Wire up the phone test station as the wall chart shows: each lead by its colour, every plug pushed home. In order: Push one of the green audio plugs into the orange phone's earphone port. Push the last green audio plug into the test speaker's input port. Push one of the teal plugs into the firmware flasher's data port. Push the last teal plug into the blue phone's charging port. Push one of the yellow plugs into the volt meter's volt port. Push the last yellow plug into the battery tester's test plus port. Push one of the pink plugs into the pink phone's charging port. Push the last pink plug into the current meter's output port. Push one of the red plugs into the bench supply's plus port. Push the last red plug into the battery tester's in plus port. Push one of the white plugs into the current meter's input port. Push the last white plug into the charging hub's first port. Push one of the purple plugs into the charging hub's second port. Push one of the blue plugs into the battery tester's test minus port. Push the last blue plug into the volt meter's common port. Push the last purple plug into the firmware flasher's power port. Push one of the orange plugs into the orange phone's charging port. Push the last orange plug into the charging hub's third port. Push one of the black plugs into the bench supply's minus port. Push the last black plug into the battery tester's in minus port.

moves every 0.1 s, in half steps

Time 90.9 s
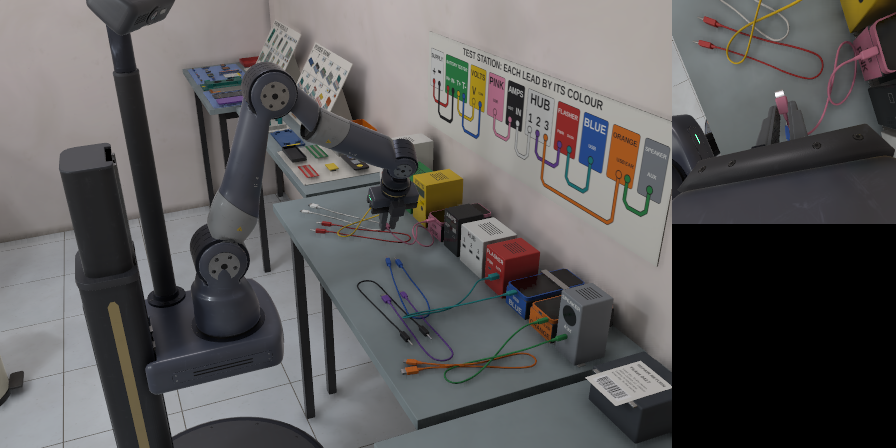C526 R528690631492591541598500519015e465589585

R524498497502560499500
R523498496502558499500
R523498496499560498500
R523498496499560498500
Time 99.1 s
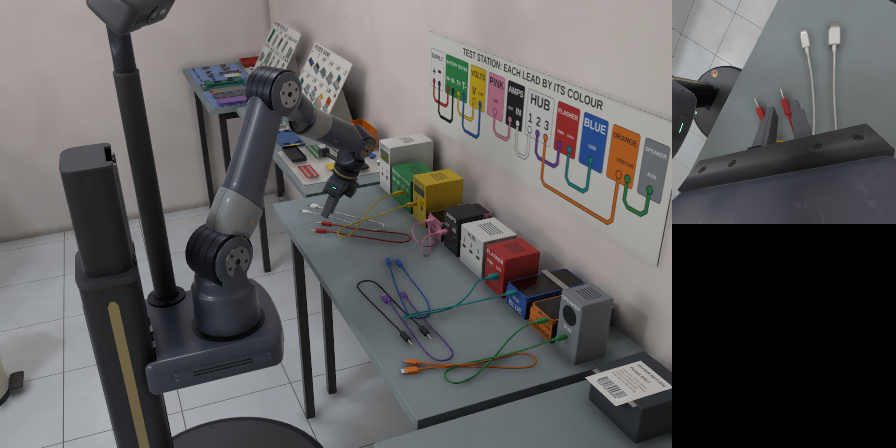C526 R489701674461591516539501592022e466597612

R499536498
R499530498
R499518498
R499510498
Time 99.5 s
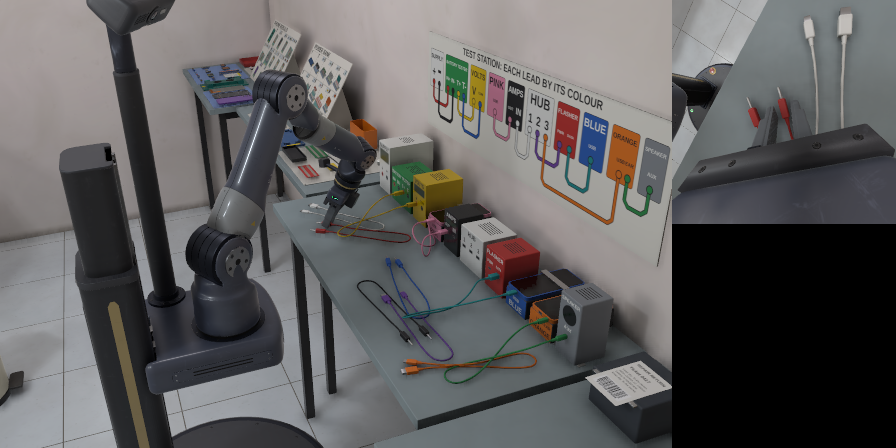C526 R488707674460590516537501593022e468600615

R499504498
hold
R499504498499500498478
hold
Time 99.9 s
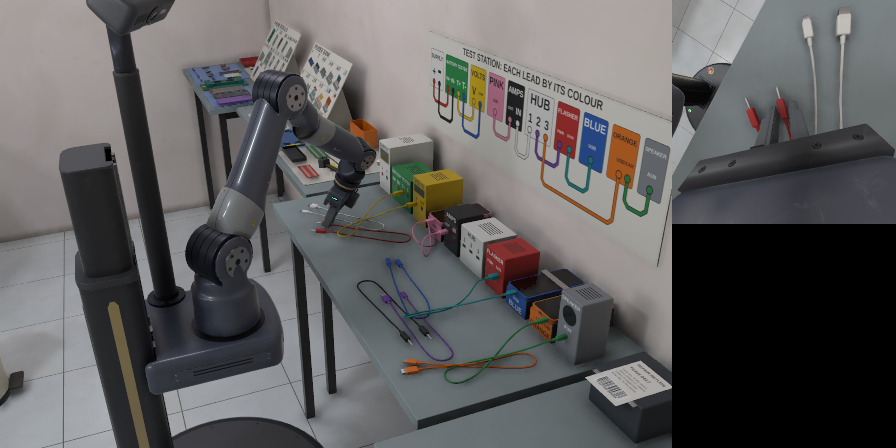C526 R489707674461591516538500593012e468600615

hold
hold
hold
hold
R499490494
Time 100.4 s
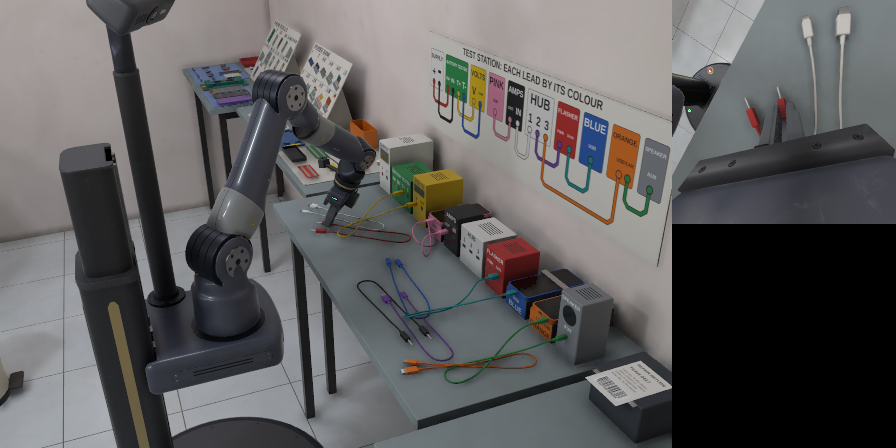C526 R489707674461591516538500593010e468600615

R500470496
R504436500
R509416507500504500500
R514432524500518500500
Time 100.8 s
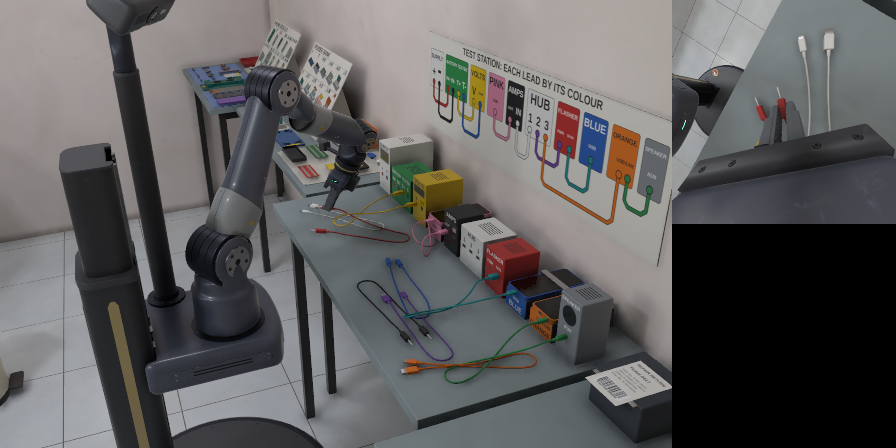C526 R490694675462591517540500592010e465596611

R521460543500534500500
R523482549501548502500
R521492546502556499500
R517498541502558499500
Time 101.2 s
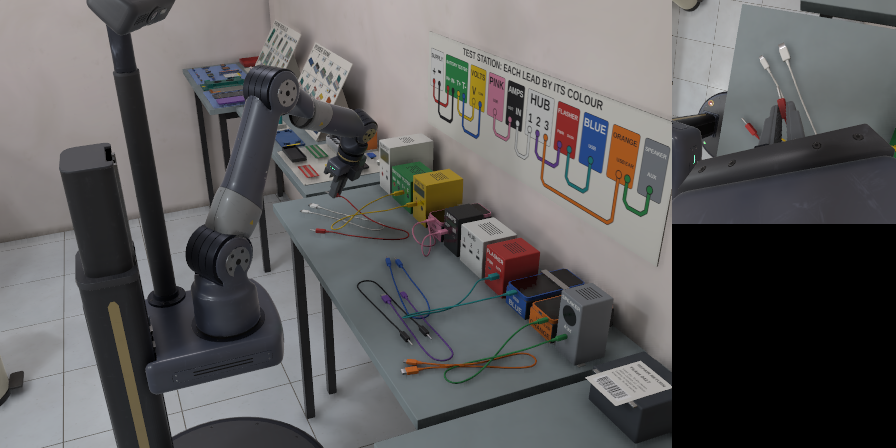C526 R495690686470591529570501571010e464596611

R516498539502560499500
R518498538502560499500
R517496536501560497500
R516496535501560497500
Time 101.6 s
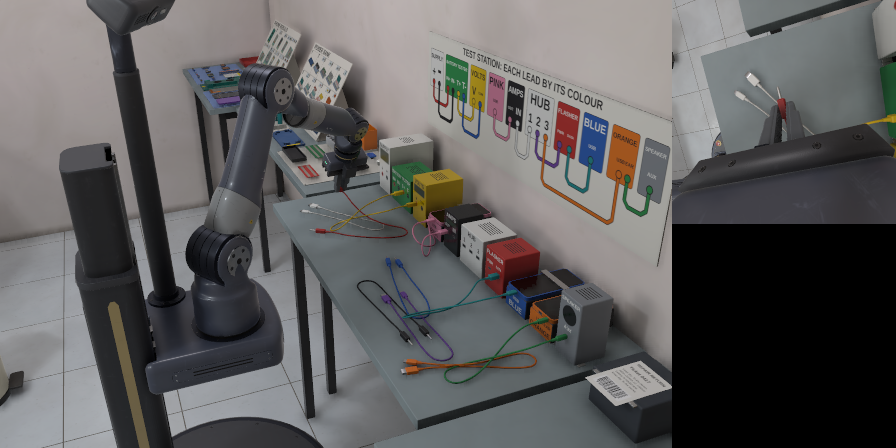C526 R498690694486591539594500533010e462595612

R515498533502560499500
R515498533500560500500
R515498533500560500500
R515498533502560499500
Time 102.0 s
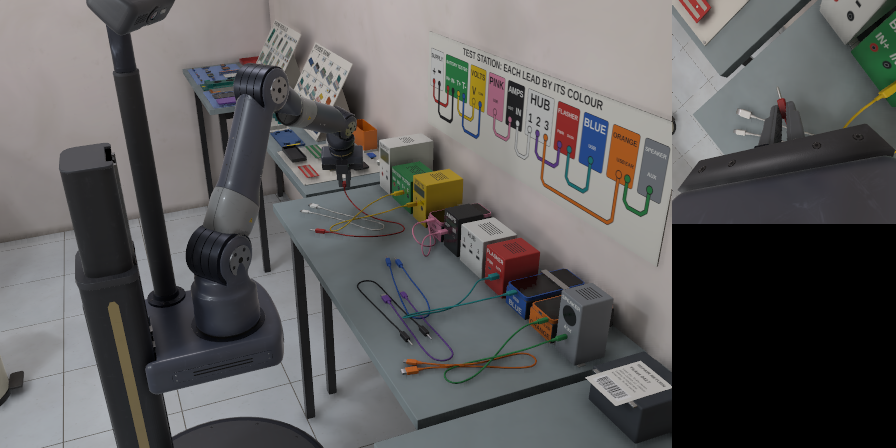C526 R502690702505591541599500488010e459595614

R516498535502560499500
R516496535500560500500
R516498535500562500500
R516498535502560499500
